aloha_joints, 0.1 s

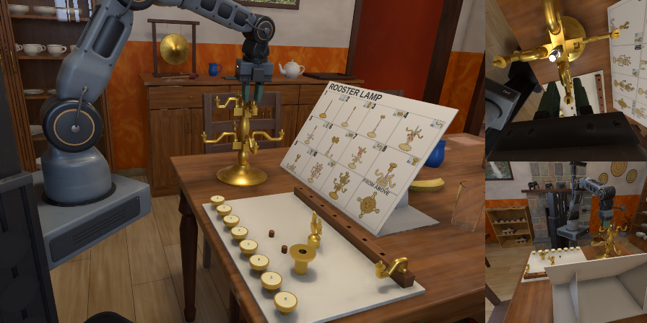R joints 29 21 87 8 70 -75, 496 -214 1042, 10 10 -99, 69 -73 0, 25. Torso joints 454. Base. Camera -406 -669 1211, 83 44 -35, 48 -88 4
[0.510, 0.369, 1.514, 0.146, 1.223, -1.315, 0.27, 0.454, 0.000, 0.000, 0.000]

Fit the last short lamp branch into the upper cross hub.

[0.562, 0.378, 1.448, 0.145, 1.289, -1.358, 0.32, 0.454, 0.000, 0.000, 0.000]
